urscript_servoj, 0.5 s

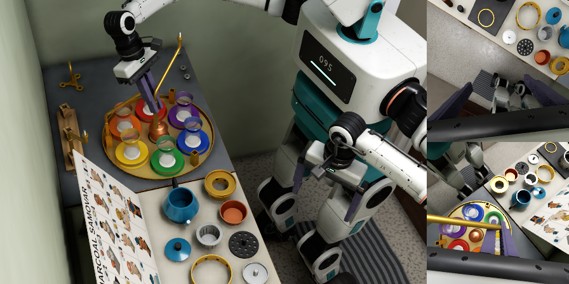R joints 95 46 -88 74 115 -96 -87, 504 -236 248, -18 34 -92, 88 48 0, 9. L joints 107 66 -88 136 108 -97 97, 300 240 258, 0 0 -100, 43 -90 0, 128. Torso joints 387. Base. Camera 957 722 1352, -36 -53 -76, -86 51 5
servoj([1.6581, 0.7949, -1.5314, 1.2899, 2.0013, -1.6754, -1.5238]) # right
rq_move(236) # right
servoj([1.8669, 1.1495, -1.5323, 2.3787, 1.8791, -1.6959, 1.6991]) # left
rq_move(0) # left
set_torso([0.387])
set_base([0.000, 0.000, 0.0000])

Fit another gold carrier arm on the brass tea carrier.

servoj([1.6106, 0.6846, -1.5559, 1.3936, 1.9646, -1.7779, -1.9628]) # right
rq_move(254) # right
servoj([1.8680, 1.1503, -1.5313, 2.3787, 1.8807, -1.6967, 1.6986]) # left
set_base([0.000, 0.000, 0.0002])
